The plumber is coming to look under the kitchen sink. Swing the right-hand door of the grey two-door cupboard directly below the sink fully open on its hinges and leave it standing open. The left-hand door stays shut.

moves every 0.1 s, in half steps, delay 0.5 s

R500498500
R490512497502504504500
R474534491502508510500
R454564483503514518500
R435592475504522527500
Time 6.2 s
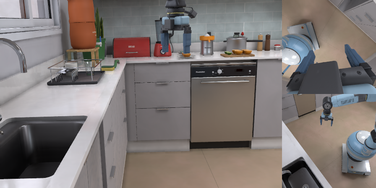C513 R531531544500600500431500572094e615451475

R423606471505526532500
R420610468506526534500
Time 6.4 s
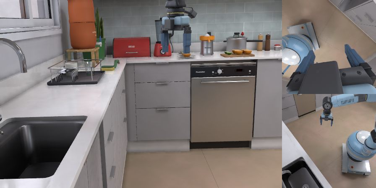C513 R530532544499600501431499573094e615451475

R424606469506528534500
R427604466506528534500
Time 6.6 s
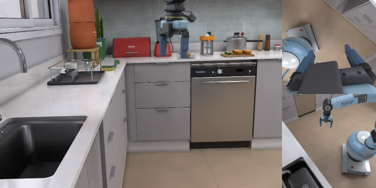C513 R526538542493600502435494576094e614451475

R433598465508528535500
R437590464506528536500
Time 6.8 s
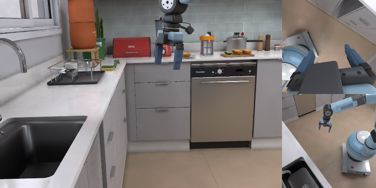C513 R517549539483598505443486581094e611452475

R444580464506526536500
R450574464508526535500
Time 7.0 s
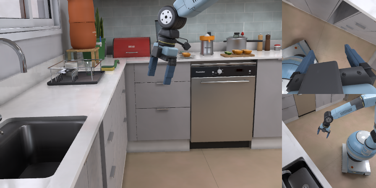C513 R509561536472596509454478586094e608453476

R455564460509526536500
R461556460511526537500
